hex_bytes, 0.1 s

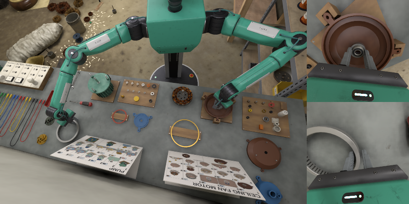R -700 1009 291, 0 100 0, 53 0 85, 24. L 324 986 365, 0 100 0, -54 0 84, 34. Base. Camera 1810, -11 92 38, 99 12 0

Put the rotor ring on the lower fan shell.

80180681A800800800C8D800800800800800800FCE800800800
